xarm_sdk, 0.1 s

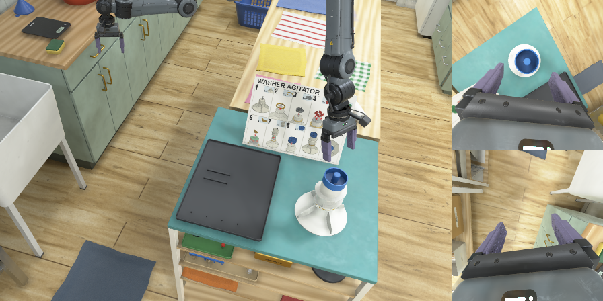R 529 -203 193, 8 13 -99, 97 -23 4, 94. L -34 800 339, -7 35 -93, 98 18 0, 94. Base. Camera 638 1391 1238, -28 -60 -75, -93 37 4
right.set_servo_cartesian([529.1, -203.0, 192.7, 177.4, -8.1, 77.0])
right.set_gripper_position(850)
left.set_servo_cartesian([-34.1, 799.7, 338.7, -179.9, -21.2, 100.3])
left.set_gripper_position(850)
base.move(0.0, 0.0, 0.0)

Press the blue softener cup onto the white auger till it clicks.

finish()
